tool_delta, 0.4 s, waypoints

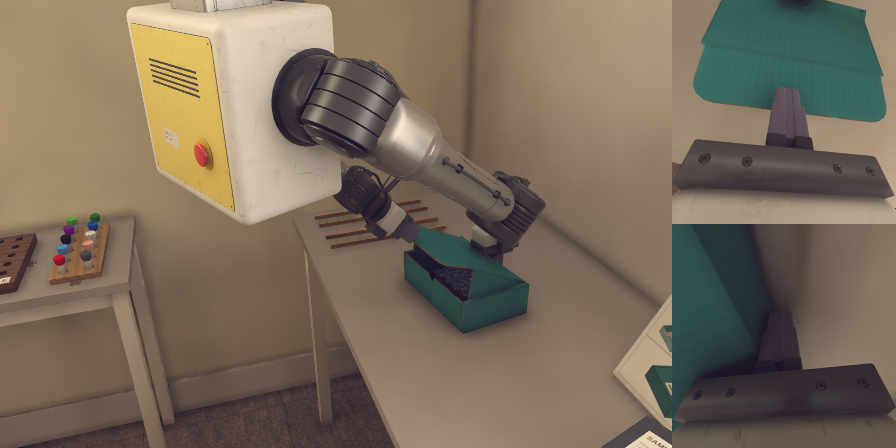R 323 721 1214, 0 100 0, 92 0 39, 0. L 123 582 1131, 65 71 27, 39 0 -92, 0. Base. Camera 1565, -3 44 90, 100 6 0

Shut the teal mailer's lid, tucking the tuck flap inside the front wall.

R500498501500500500501 L473501543500501500501 B500500500
